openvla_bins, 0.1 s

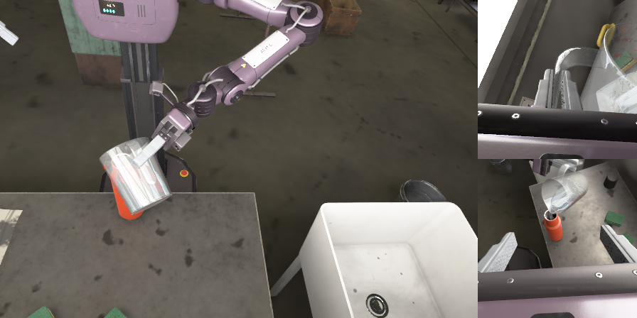R -448 -188 593, 62 57 54, -15 76 -64, 110. L -204 4 680, -56 69 -46, -41 24 88, 10. Camera 944, 15 -63 -76

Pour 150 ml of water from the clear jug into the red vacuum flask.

128 128 128 128 128 128 255 128 128 128 128 128 128 0
